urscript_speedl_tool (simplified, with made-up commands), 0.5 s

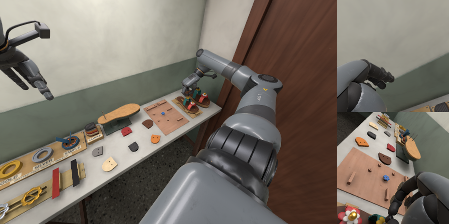R 123 441 615, -6 100 -2, -94 -6 -34, 0, tips 17 34 108, 25 55 109, 6 44 65, -13 41 58. L -393 199 310, 0 100 0, 77 0 -64, 96, tips 17 13 122, 29 -106 123, 6 -107 125, -18 -107 121. Camera 538, 0 69 72, 100 0 0

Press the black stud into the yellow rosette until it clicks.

right: speedl(in_tool([0.000, -0.002, 0.024, 0.02, 0.01, 0.00]), a=5)
right: rq_move(254)
right: set_thumb([0.000, 0.000, 0.000])
right: set_index([0.000, 0.000, 0.000])
right: set_middle([0.000, 0.000, 0.000])
right: set_ring([0.000, 0.000, 0.000])
left: speedl(in_tool([0.000, 0.000, 0.000, 0.00, 0.00, 0.00]), a=5)
left: rq_move(0)
left: set_thumb([0.000, 0.000, 0.000])
left: set_index([0.000, 0.000, 0.000])
left: set_middle([0.000, 0.000, 0.000])
left: set_ring([0.000, 0.000, 0.000])
